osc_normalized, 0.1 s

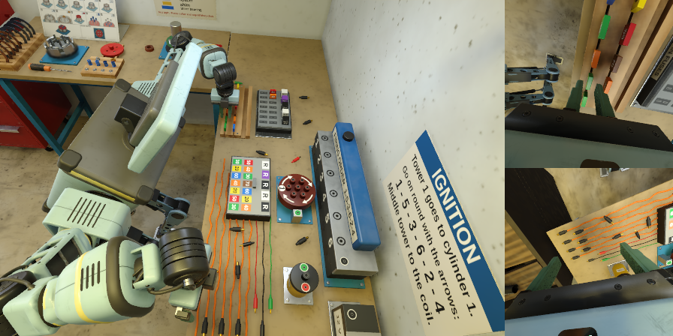R 440 -373 268, 0 0 -100, 0 100 0, 110. L 328 371 63, 1 0 -100, 99 14 1, 23. Base. Camera 543 -495 912, -5 58 -81, 98 17 6

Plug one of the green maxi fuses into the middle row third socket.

[0.000, 0.000, 0.000, 0.000, 0.000, 0.000, -1.00, 0.000, 0.000, -0.033, 0.000, 0.000, 0.000, 0.58, 0.000, 0.000, 0.000]
